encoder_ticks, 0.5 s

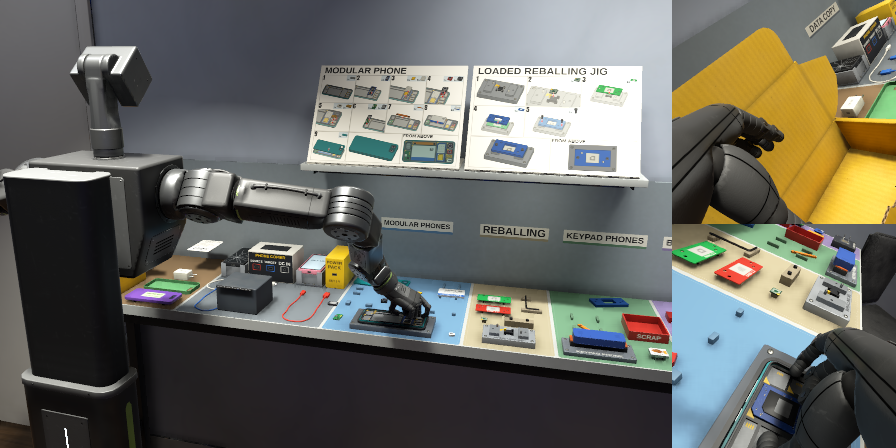R joints 55 88 -93 98 29 -54 143, 408 -593 24, 37 0 -93, 1 -100 0, 34, tips 13 9 93, 12 75 95, 5 36 60, -8 34 52, -18 34 46. L joints 133 116 -131 108 115 -57 -44, 386 420 171, 15 -30 -94, -81 51 -29, 81, tips 13 10 103, 18 -89 104, 3 -89 105, -11 -90 102, -24 -88 86. Torso joints 769. Base. Camera -1030 -840 667, 92 29 -26, 30 -96 0
2673,3052,985,3160,2381,1433,3672,34,13,9,93,12,75,95,5,36,60,-8,34,52,-18,34,46,3556,3372,557,3281,3361,1401,1552,81,13,10,103,18,-89,104,3,-89,105,-11,-90,102,-24,-88,86,769,0,0,2048

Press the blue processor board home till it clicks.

2679,3091,999,3223,2418,1438,3653,39,12,4,96,13,74,97,5,37,62,-8,34,55,-18,34,47,3556,3371,557,3281,3361,1401,1552,81,13,10,103,18,-89,104,3,-89,105,-11,-90,102,-24,-88,86,769,0,0,2048
